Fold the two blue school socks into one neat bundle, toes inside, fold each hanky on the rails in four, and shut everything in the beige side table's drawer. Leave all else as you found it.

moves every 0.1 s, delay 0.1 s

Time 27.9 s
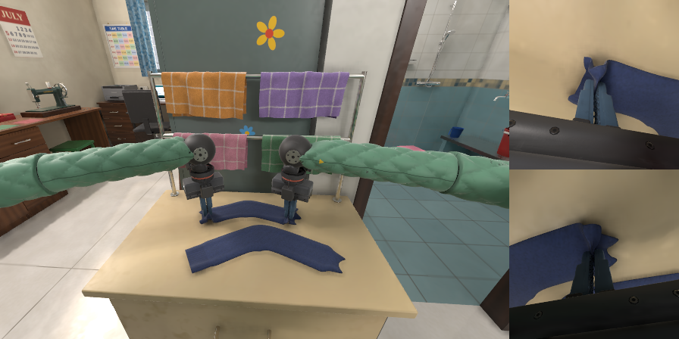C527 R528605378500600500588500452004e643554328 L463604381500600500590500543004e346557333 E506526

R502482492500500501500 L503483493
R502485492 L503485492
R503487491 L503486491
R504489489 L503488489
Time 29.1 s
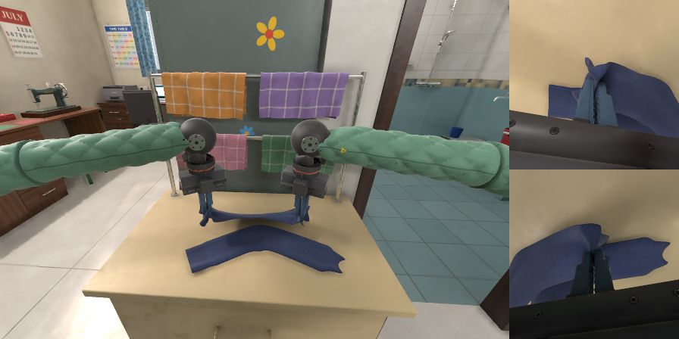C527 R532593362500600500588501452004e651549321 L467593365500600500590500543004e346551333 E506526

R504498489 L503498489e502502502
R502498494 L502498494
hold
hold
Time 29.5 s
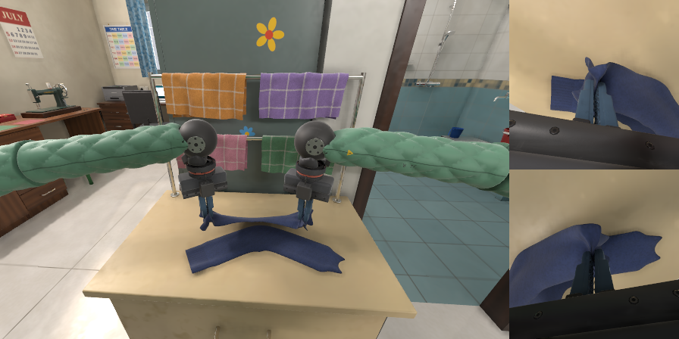C527 R533593359500600500588500452004e652548320 L468592362500600500590500543004e346551333 E506526

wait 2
R501501498 L501501498
R501504497 L501504498
R501508496 L501508496
R501510495 L502510495
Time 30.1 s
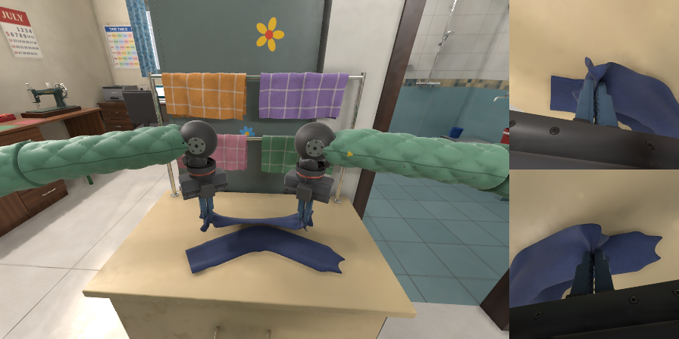C527 R533594358500600500588500452004e652549320 L468594362500600500590500543004e346552333 E506526

R502511493 L502510493
R503510492 L503510492
R503509490 L503509490
R503507489e503502497 L504507489
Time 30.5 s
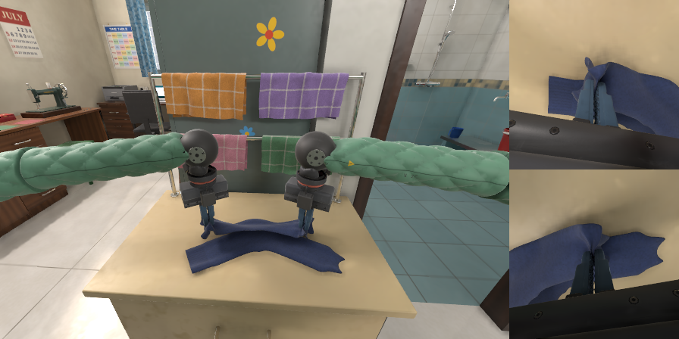C527 R534599356500600500588500452004e654552318 L469599359500600500590500543004e346554333 E506526

R504506488e504502496 L504506488
R505505486 L504505487
R505506486 L504505486
R504506486 L505505486
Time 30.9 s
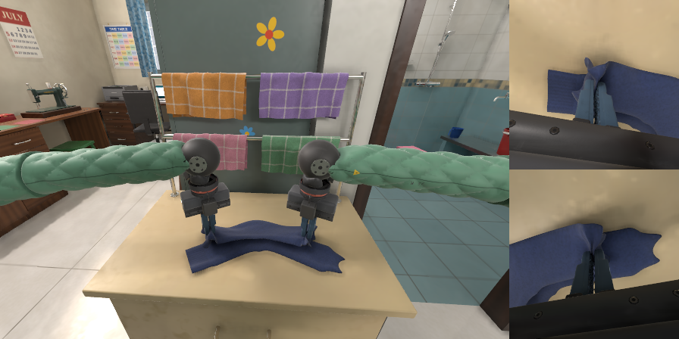C527 R535602351500600500588501452004e656553316 L470602354500600500590500543004e347555333 E506526

R503506486 L504506487
R503506487 L504506487
R504506488 L504506488
R504506489 L504506489
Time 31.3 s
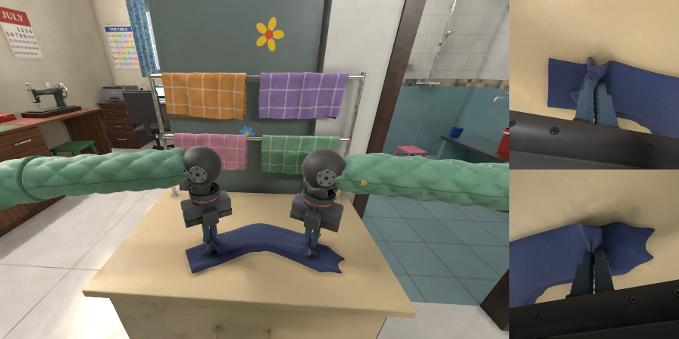C527 R536605346500600500588501452004e658554314 L472605349500600500590500543004e347557334 E506526

R503505491 L503505491
R501503494 L502503493
R501500497
R500499498
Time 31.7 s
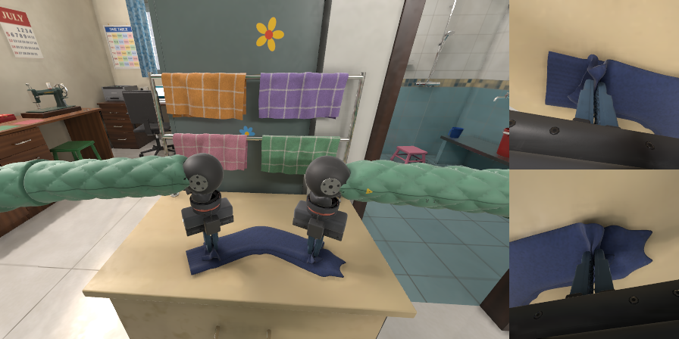C527 R537607343500600500588501452004e659556313 L472607346500600500590500543004e348558335 E506526

hold
R500499499
hold
R500497498 L500497498
R500496496 L501496497
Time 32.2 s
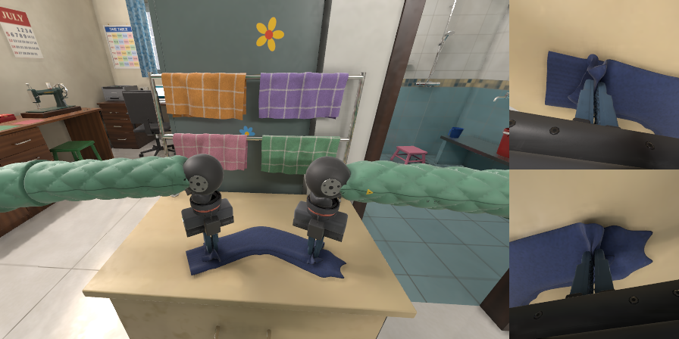C527 R537607343500600500588500452004e659555313 L472607346500600500590500543004e348558335 E506526

R500496495 L501496497
R500497494 L501497497
R500498494 L501498496
R500500494 L501500496
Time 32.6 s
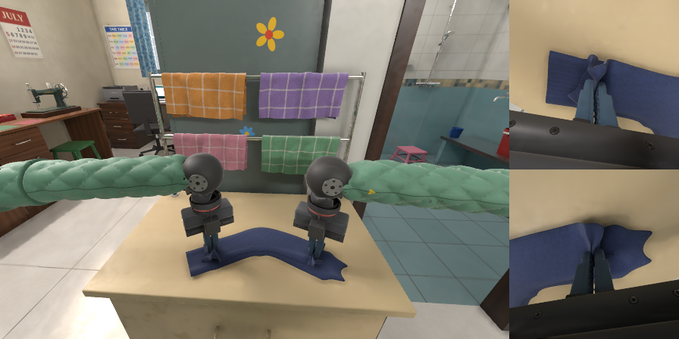C527 R537606341500600500588501452004e660555313 L473606345500600500590500543004e348557335 E506526

R499502494 L501501497e501499501
R499502495 L501502497
R500501497
hold
